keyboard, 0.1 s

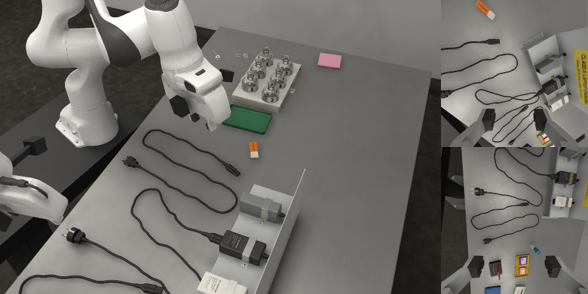R -327 614 443, 28 95 14, 91 -22 -34, 80. L -55 689 746, 23 96 -15, 62 -26 -74, 50. Camera 1804, -1 72 69, 100 2 0

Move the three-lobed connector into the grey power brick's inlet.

L> a1 f10 s16 k2 q10
